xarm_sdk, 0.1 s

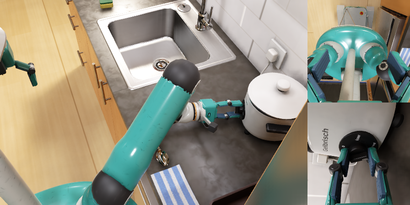R 217 -688 52, -22 -97 -11, -29 17 -94, 32. L 302 -38 344, 0 0 -100, 0 -100 0, 96. Camera -293 -171 906, 59 -24 -77, -38 -93 0
right.set_servo_cartesian([216.8, -688.3, 52.4, -96.5, -18.7, 169.1])
right.set_gripper_position(286)
left.set_servo_cartesian([302.4, -37.9, 344.2, 179.9, 0.1, 0.0])
left.set_gripper_position(850)

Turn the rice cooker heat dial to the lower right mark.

right.set_servo_cartesian([216.3, -688.0, 52.3, -96.5, -18.7, 169.1])
right.set_gripper_position(183)
left.set_servo_cartesian([301.7, -37.7, 344.4, 179.9, 0.1, 0.0])
